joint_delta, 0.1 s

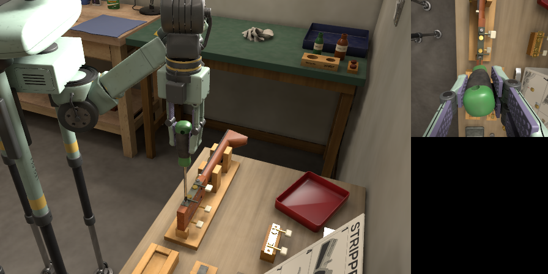R joints -13 124 66 86 55 110 -162, 562 -298 276, 1 -4 -100, 96 -27 2, 33. Torso joints 618. Base. Camera 626 -892 689, -3 82 -57, 100 6 3

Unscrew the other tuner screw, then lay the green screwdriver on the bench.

R521473471490529535661491 T499 B500500500
